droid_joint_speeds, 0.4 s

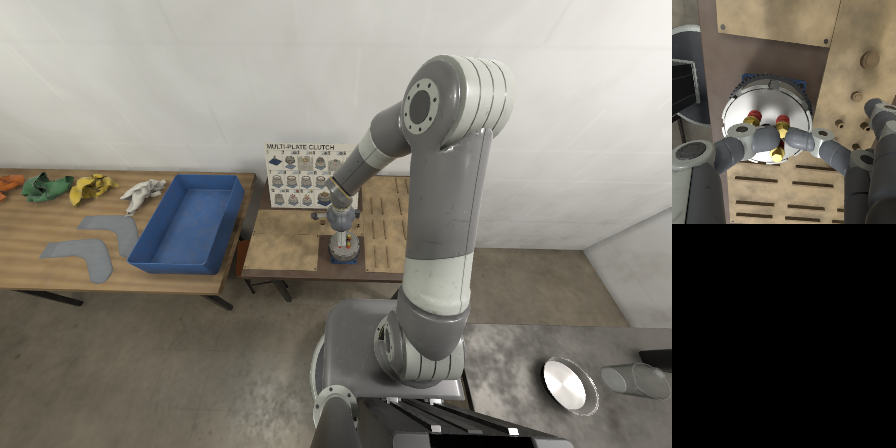R joints -1 31 22 125 -33 32 30, 459 154 110, 0 0 -100, 100 7 0, 4, tips 0 -16 158, 30 95 177, 0 11 161, -30 107 171. Torso joints 844. Camera 10 159 874, 55 1 -84, 3 -100 0

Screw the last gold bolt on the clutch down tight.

[-0.44, -0.07, -0.51, 0.01, 0.60, -0.09, 1.63, 1.00, 0.000, 0.000, 0.000, 0.000, 0.000, 0.000, 0.000, 0.000, 0.000, 0.000, 0.000, 0.000, 0.000]
